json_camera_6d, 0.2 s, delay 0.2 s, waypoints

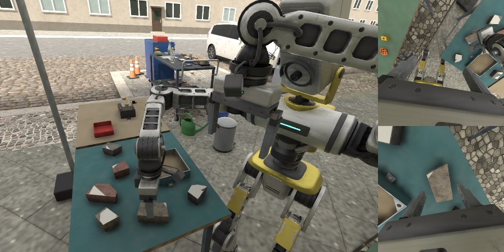R -116 241 610, -4 88 48, 1 48 -88, 75. L 97 26 396, -5 88 48, -73 -36 58, 110. Base. Camera 582, 5 -88 -48
{"right": {"position": [-0.116, 0.241, 0.610], "rotation": [0.999, 0.033, 0.031, 0.011, 0.478, -0.878], "gripper": 0.075}, "left": {"position": [0.097, 0.026, 0.396], "rotation": [-0.679, 0.325, -0.658, -0.733, -0.358, 0.579], "gripper": 0.110}, "base": [0.000, 0.000, 0.000]}

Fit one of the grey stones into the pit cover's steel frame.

{"right": {"position": [-0.116, 0.245, 0.612], "rotation": [0.999, 0.030, 0.029, 0.011, 0.484, -0.875], "gripper": 0.075}, "left": {"position": [0.097, 0.026, 0.396], "rotation": [-0.679, 0.325, -0.659, -0.733, -0.358, 0.579], "gripper": 0.110}, "base": [0.000, 0.000, 0.000]}
